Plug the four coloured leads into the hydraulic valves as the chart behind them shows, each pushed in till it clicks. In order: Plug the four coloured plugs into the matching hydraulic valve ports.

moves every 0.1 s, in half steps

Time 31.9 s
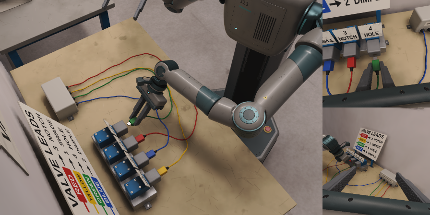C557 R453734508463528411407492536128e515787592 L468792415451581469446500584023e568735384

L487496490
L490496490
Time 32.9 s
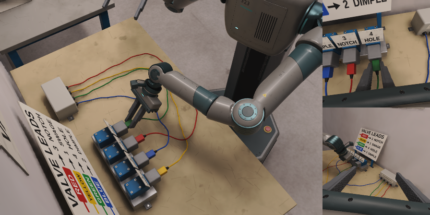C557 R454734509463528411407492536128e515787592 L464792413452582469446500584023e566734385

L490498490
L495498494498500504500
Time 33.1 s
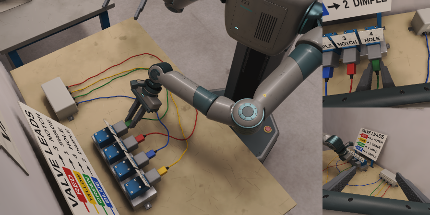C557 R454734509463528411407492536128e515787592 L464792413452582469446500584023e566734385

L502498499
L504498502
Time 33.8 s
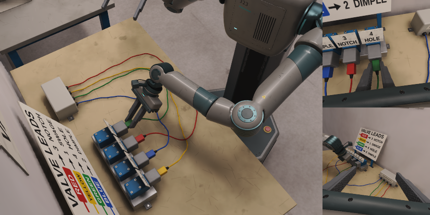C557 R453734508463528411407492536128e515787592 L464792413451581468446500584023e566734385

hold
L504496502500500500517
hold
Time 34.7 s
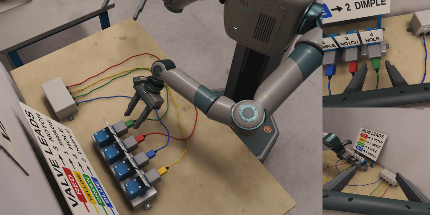C557 R453734508464528411407492536128e515787592 L466787414451581469446500584070e567731383

L591424497e542458447
L608424489e552464444
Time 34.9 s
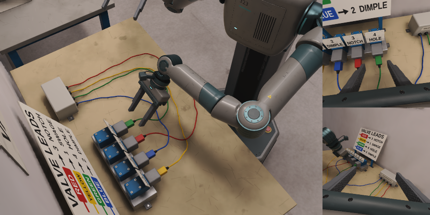C557 R453734508464528411407492536128e515787592 L473781414451581469446500584070e570728379

L608432486e555470447
L595444486e550470454
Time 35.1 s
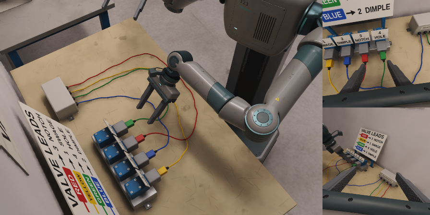C557 R453734508464528411407492536128e515787592 L481775413450581469446500584070e575725374

L569462490e536480468
L540478495
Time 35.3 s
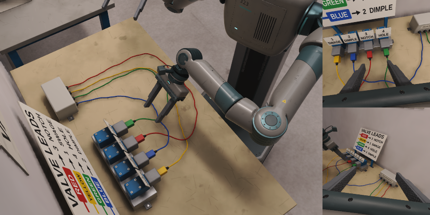C557 R453734508464528411407492536128e515787592 L488771412450581469446500584070e579723371

hold
hold
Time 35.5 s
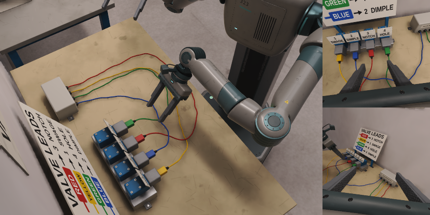C557 R453734508464528411407492536128e515787592 L490770412451581469446500584070e579723370

hold
hold
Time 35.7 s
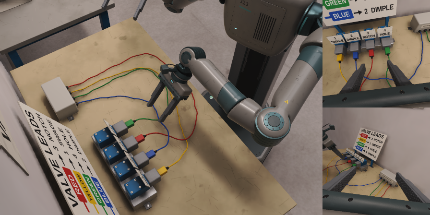C557 R453734508464528411407492536128e515787592 L490770412451581469446500584070e579723370

hold
hold
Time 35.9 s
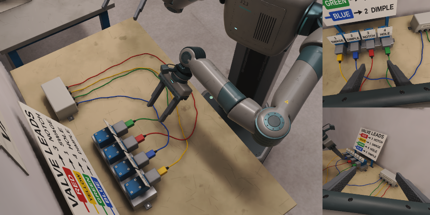C557 R453734508463528411407492536128e515787592 L490770412451581469446500584070e579723370

L503498500
hold
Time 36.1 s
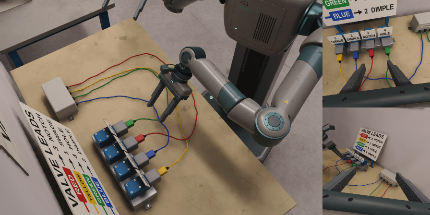C557 R453734508463528411407492536128e515787592 L490770412451581469446500584070e579723370

hold
hold
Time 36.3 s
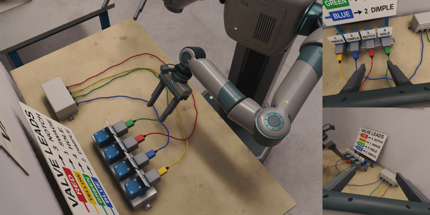C557 R453734508464528411407492536128e515787592 L490770412451581469446500584070e579723370

done
